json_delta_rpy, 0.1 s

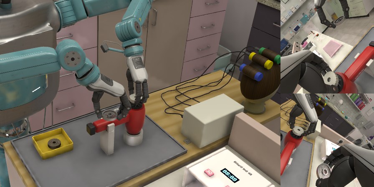R 586 17 246, 0 0 -100, 64 77 0, 38, tips 15 19 124, 21 72 125, 5 72 125. L 525 192 197, 0 0 -100, -94 34 0, 33, tips 14 -19 125, 21 -67 125, 4 -68 125. Base. Camera 1184 -571 855, -54 65 -54, 74 67 7

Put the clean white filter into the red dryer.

{"right": {"grip": 0.24}, "left": {"position": {"x": 0.0, "y": -0.1, "z": -3.1}, "grip": 0.19}}
